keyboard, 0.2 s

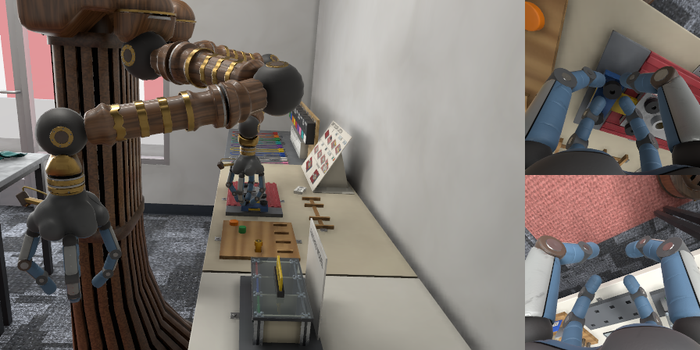R -326 446 728, 0 100 0, 93 0 37, 60, tips 0 -40 179, 40 0 179, 0 40 179, -40 0 179. L -34 585 1606, 0 100 0, -96 0 29, 38, tips 0 29 179, 28 0 179, 0 -29 179, -29 0 179. Base. Camera 644, 2 29 96, 100 -5 0

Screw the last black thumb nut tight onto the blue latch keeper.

R> x1 L> q23 index 1 0 0
